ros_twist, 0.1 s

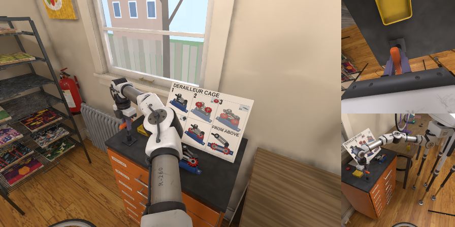R 918 119 99, 0 1 -100, -68 -73 0, 15. Base. Head -8 33. Camera 258 -12 594, 83 -12 -55, -14 -99 0

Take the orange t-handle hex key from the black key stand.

twist: {linear: {x: -0.001, y: -0.006, z: 0.141}, angular: {x: 0.00, y: 0.00, z: 0.00}}
gripper: {position: 0.000}
cmd_vel: {linear: {x: 0.000, y: 0.000}, angular: {z: 0.00}}
head: {pan: 0.00, tilt: 0.00}
